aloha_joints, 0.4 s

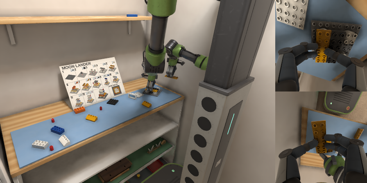R joints -10 -17 122 -39 -96 -105, 362 -239 172, 0 1 -100, -31 95 1, 14, tips 0 -16 130, 12 16 131, -12 16 131. L joints -40 19 59 23 -43 144, 477 -155 41, 0 1 -100, 42 -91 -1, 15, tips 0 16 128, 12 -16 130, -12 -15 130. Torso joints 775. Base. Camera -391 725 626, 68 -58 -44, -64 -77 3
[-0.706, 0.326, 1.031, 0.396, -0.750, 2.507, 0.12, 0.000, 0.016, 0.128, 0.012, -0.016, 0.130, -0.012, -0.015, 0.130, -0.182, -0.304, 2.122, -0.689, -1.677, -1.830, 0.11, 0.000, -0.016, 0.130, 0.012, 0.016, 0.131, -0.012, 0.016, 0.131, 0.775, 0.000, 0.000, 0.000]

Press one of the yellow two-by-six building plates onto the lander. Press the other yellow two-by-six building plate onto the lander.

[-0.705, 0.330, 0.990, 0.404, -0.729, 2.495, 0.00, 0.000, 0.010, 0.126, 0.012, -0.009, 0.128, -0.012, -0.009, 0.128, -0.180, -0.300, 2.123, -0.689, -1.680, -1.835, 0.00, 0.000, -0.010, 0.126, 0.012, 0.011, 0.128, -0.012, 0.011, 0.128, 0.774, 0.000, 0.000, 0.000]
